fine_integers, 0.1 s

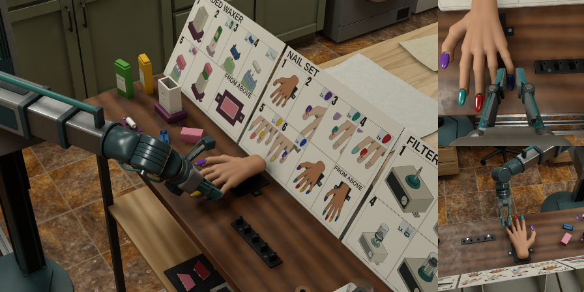R 591 455 73, -1 65 -76, 100 2 0, 16. Camera 1628 -145 1145, -68 40 -62, 52 86 -1
59084,45476,7286,-17908,-18179,-6657,1634

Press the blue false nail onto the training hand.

59120,45418,7386,-17909,-18180,-6636,2576
